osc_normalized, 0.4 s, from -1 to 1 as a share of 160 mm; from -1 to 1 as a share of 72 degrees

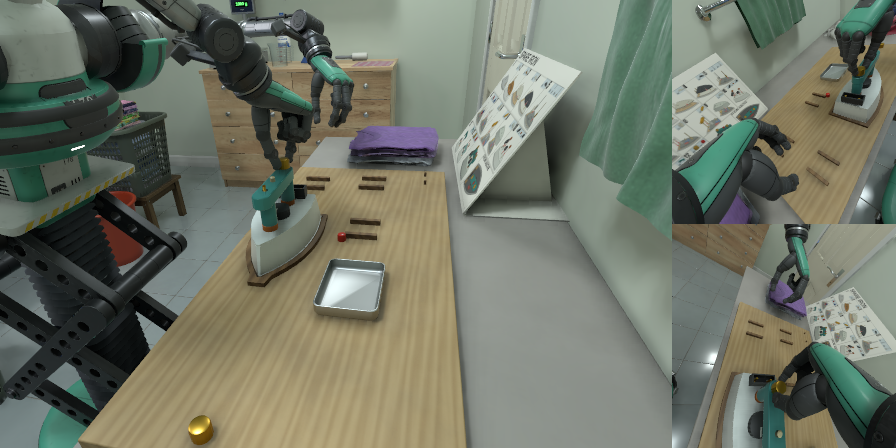R 444 48 157, 0 3 -100, 40 92 2, 8, tips 14 30 124, 16 60 125, 6 45 63, -10 43 56, -22 41 51. L 453 311 155, -13 -23 -96, -87 49 0, 36, tips 15 -21 125, 24 -73 126, 7 -72 126, -10 -40 66, -21 -39 59. Base. Camera 669 -532 364, -21 85 -48, 98 21 -4

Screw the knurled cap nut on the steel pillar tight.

[-0.009, 0.000, -0.010, 0.001, 0.001, 0.077, 0.81, -0.033, -0.131, 0.040, -0.014, 0.095, 0.033, 0.000, 0.000, 0.000, 0.000, 0.000, 0.000, 0.000, 0.000, 0.000, 0.000, 0.000, 0.000, 0.000, 0.000, 0.000, 0.24, 0.000, 0.000, 0.000, 0.000, 0.000, 0.000, 0.000, 0.000, 0.000, 0.000, 0.000, 0.000, 0.000, 0.000, 0.000, 0.000, 0.000, 0.000]
